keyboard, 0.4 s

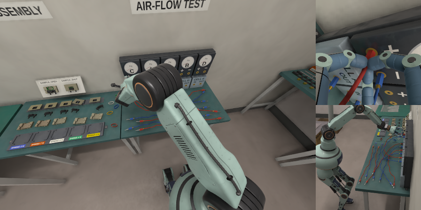R -210 529 602, -10 34 93, 73 -61 30, 3, tips 0 -10 132, 6 4 130, -11 5 132. Base. Head -10 54. Camera 693, 0 81 59, 100 0 0

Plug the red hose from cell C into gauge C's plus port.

> d3 s13 x3 thumb 0 2 -2 index -2 -1 -2 middle 2 -2 -2
